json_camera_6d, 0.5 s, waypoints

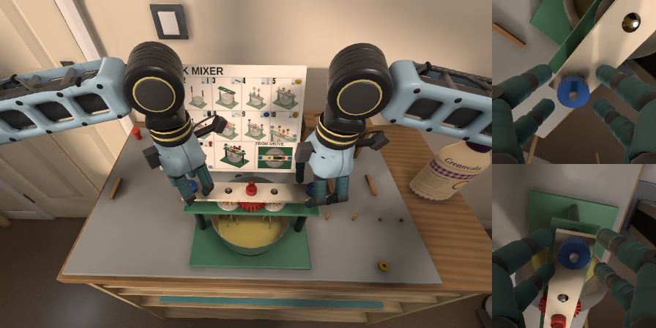R 130 45 442, 0 64 77, 17 76 -63, 38, tips 19 -27 131, 19 27 131, -19 27 131, -19 -27 131. L -108 42 446, 0 65 76, 60 61 -52, 38, tips 19 27 131, 19 -27 131, -19 -27 131, -19 27 131. Base. Head 0 50. Camera 1427, 0 -64 -77
{"right": {"position": [0.130, 0.045, 0.442], "rotation": [0.986, -0.128, 0.111, 0.169, 0.756, -0.632], "gripper": 0.038, "thumb": [0.019, -0.027, 0.131], "index": [0.019, 0.027, 0.131], "middle": [-0.019, 0.027, 0.131], "ring": [-0.019, -0.027, 0.131]}, "left": {"position": [-0.108, 0.042, 0.446], "rotation": [0.803, -0.454, 0.386, 0.596, 0.613, -0.519], "gripper": 0.038, "thumb": [0.019, 0.027, 0.131], "index": [0.019, -0.027, 0.131], "middle": [-0.019, -0.027, 0.131], "ring": [-0.019, 0.027, 0.131]}, "base": [0.000, 0.000, 0.000], "head": [0.002, 0.873]}

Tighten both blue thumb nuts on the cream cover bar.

{"right": {"position": [0.120, 0.052, 0.437], "rotation": [0.843, -0.410, 0.348, 0.538, 0.648, -0.540], "gripper": 0.038, "thumb": [0.019, -0.027, 0.131], "index": [0.019, 0.028, 0.131], "middle": [-0.019, 0.027, 0.131], "ring": [-0.019, -0.027, 0.131]}, "left": {"position": [-0.114, 0.051, 0.439], "rotation": [0.509, -0.661, 0.551, 0.861, 0.391, -0.326], "gripper": 0.038, "thumb": [0.019, 0.027, 0.131], "index": [0.019, -0.028, 0.131], "middle": [-0.019, -0.027, 0.131], "ring": [-0.019, 0.027, 0.131]}, "base": [0.000, 0.000, 0.000], "head": [0.003, 0.873]}
